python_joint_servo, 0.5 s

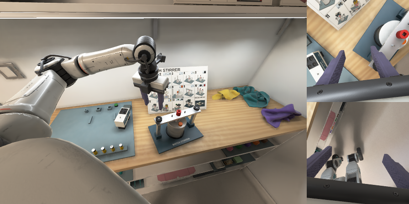R joints 115 63 -85 116 -67 109 -97, 360 -280 1129, 0 0 -100, -43 -90 0, 128. L joints 91 56 -76 116 -94 98 -115, 454 247 1043, 22 2 -98, 11 -99 0, 64. Torso joints 392. Base. Head 33 40. Camera 141 46 1371, 64 42 -64, 54 -84 0
right.servo_j([1.998, 1.100, -1.481, 2.028, -1.172, 1.896, -1.697])
right.gripper.move(0.128)
left.servo_j([1.592, 0.974, -1.330, 2.025, -1.649, 1.710, -2.003])
left.gripper.move(0.064)
torso.move(0.392)
base.move(0.000, 0.000, 0.000)
head.move(0.575, 0.698)

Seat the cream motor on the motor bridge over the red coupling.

right.servo_j([1.999, 1.099, -1.481, 2.029, -1.173, 1.896, -1.696])
left.servo_j([1.406, 1.491, -1.380, 2.384, -2.039, 1.468, -1.824])
